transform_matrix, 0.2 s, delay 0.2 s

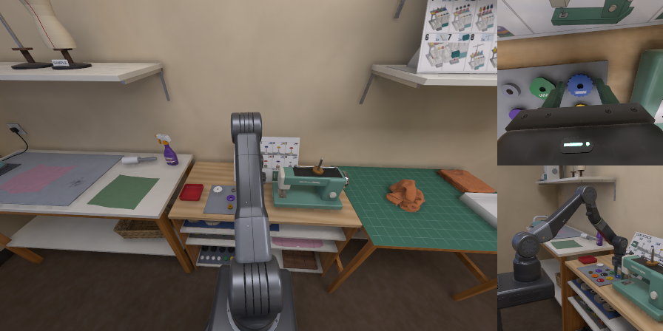R 641 10 20, 0 0 -100, 2 -100 0, 63. Base. Camera -81 6 776, 79 5 -62, 7 -100 0
matrix: 1.000 0.015 -0.003 0.641 0.015 -1.000 -0.003 0.010 -0.003 0.003 -1.000 0.020; gripper: 0.063
base: 0.000 0.000 0.000

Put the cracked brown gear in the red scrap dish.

matrix: 1.000 0.015 -0.004 0.640 0.015 -1.000 -0.003 0.010 -0.004 0.003 -1.000 0.051; gripper: 0.068
